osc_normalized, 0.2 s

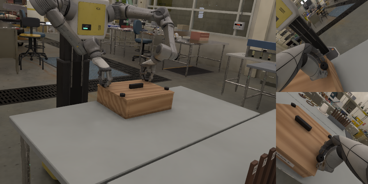R 543 -164 126, 2 -1 -100, 100 5 2, 35, tips 14 25 134, 26 76 135, 7 76 136, -11 44 69. L 561 159 127, -3 0 -100, 100 7 -3, 35, tips 14 -25 134, 25 -77 136, 6 -77 135, -11 -44 69. Base. Camera 1680 -980 529, -69 66 -30, 67 74 10

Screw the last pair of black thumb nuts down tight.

[-0.001, -0.002, 0.000, 0.001, 0.001, 0.669, 0.33, 0.000, 0.000, 0.000, 0.000, 0.000, 0.000, 0.000, 0.000, 0.000, 0.000, 0.000, 0.010, 0.001, 0.008, 0.001, -0.001, -0.011, 0.665, 0.32, 0.000, 0.000, 0.000, 0.000, 0.000, 0.000, 0.000, 0.000, 0.000, 0.000, -0.001, 0.012, 0.000, 0.000, 0.000]
